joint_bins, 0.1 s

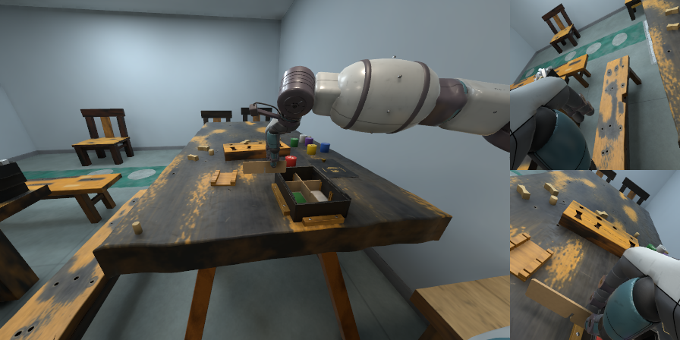R joints 1 109 49 121 73 -83 76, 663 -412 1113, 5 -2 -100, 87 -49 5, 0, tips 22 49 153, 30 67 155, 6 67 154. L joints 150 58 -74 111 88 -99 53, 650 252 1286, 0 0 -100, -100 0 0, 119, tips 21 14 152, 30 -130 154, 6 -130 154. Torso joints 340. Base. Head -34 24. Camera 240 -51 1324, 76 -51 -41, -56 -83 0

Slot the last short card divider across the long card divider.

136 114 127 134 126 121 118 0 128 128 128 128 128 128 128 128 128 128 128 128 128 128 128 128 255 128 128 128 128 128 128 128 128 128 128 128 128 128 128 128
